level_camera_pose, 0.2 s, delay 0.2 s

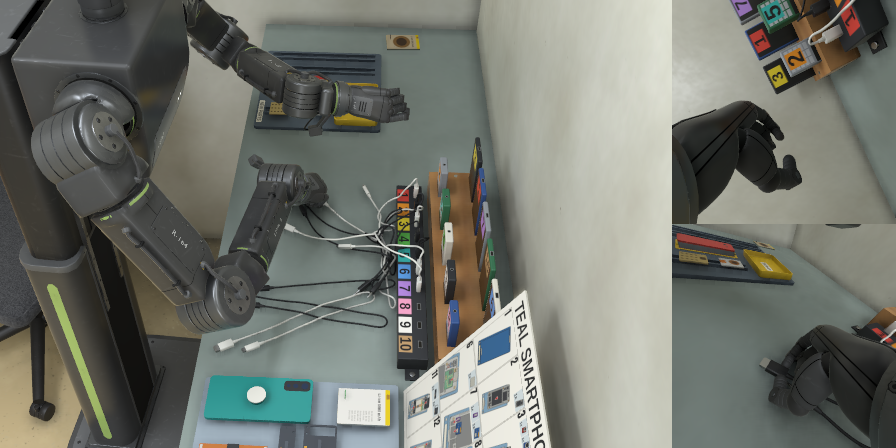R -67 1112 1173, -24 93 29, 78 0 63, 4, tips 15 26 90, 15 49 91, 5 37 55, -8 34 50, -18 34 45. L 125 939 1264, 64 30 70, -75 6 66, 13, tips 14 -22 90, 14 -57 91, 5 -36 62, -8 -34 56, -18 -33 50. Base. Camera 1109, 0 71 71, 100 0 0
R483778543476593529578500563004t500500500i500500500m500500500r500500500l500500500 L531735566564530570425506566013t500500500i500500500m500500500r500500500l500500500 B500500500

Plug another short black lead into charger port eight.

R483776543476593529577500564000t500507498i501493497m500501498r500500498l500501498 L531735566565530570425506566013t499501500m500499500l501500500
